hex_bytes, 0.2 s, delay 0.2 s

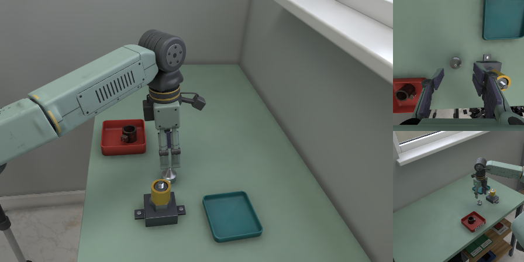R -27 476 556, 8 100 -2, 17 -4 -98, 63. Camera 573, 5 59 80, 100 -8 0

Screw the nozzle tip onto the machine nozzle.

80D7F385F81B7E37E079F
